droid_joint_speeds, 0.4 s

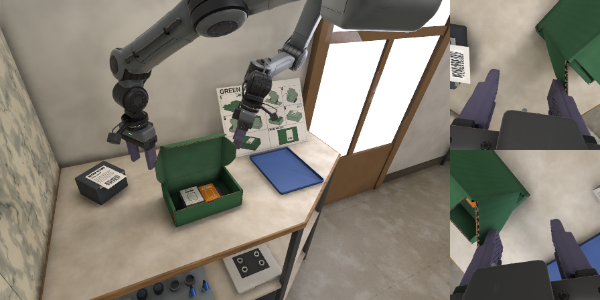R joints 10 18 -58 105 -35 -78 97, 316 21 972, 28 13 -95, 0 -99 -14, 59. L joints 76 13 -120 47 -55 12 15, 593 185 983, 0 -4 -100, -89 46 -2, 59. Torso joints 666. Base. Camera 308 797 1449, 5 -83 -56, -100 -8 3

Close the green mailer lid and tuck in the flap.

[0.14, -0.07, 0.04, -0.11, -0.33, 0.04, -0.42, 0.37, 0.09, 0.03, -0.13, 0.27, 0.11, 0.01, -0.45, 0.36, -0.001, 0.000, 0.000, 0.000]
